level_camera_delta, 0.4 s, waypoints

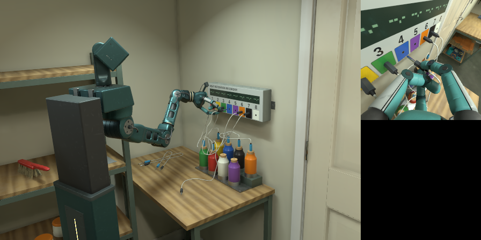R 191 364 1629, 83 43 -36, -52 33 -79, 20, tips 0 29 107, 7 4 151, -15 8 154. Base. Camera 755, -1 25 97, 100 5 0

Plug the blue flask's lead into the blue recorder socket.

R502499502501500499485t500500500i481489485m516490491 B500500500
